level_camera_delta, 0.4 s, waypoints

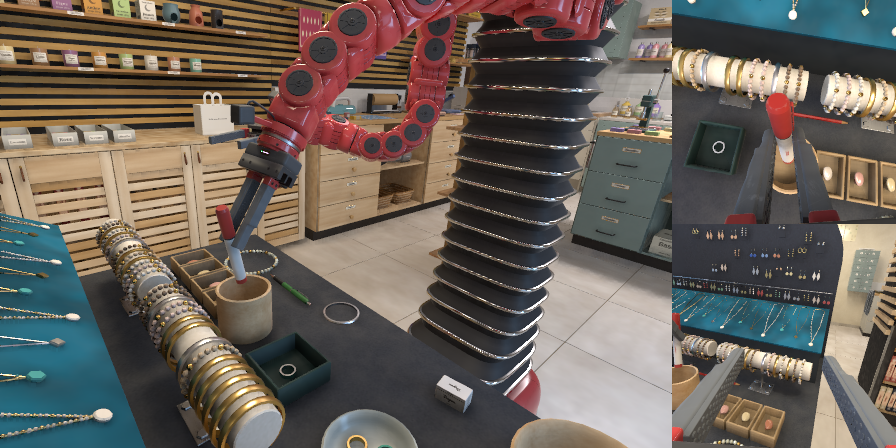R -230 134 833, -55 7 -83, -83 1 55, 80. L -138 215 497, -39 82 -41, -80 -9 59, 16. Camera 385, 1 36 93, 100 -4 0

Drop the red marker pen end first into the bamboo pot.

R500500500500500500500 L494498516486515495485
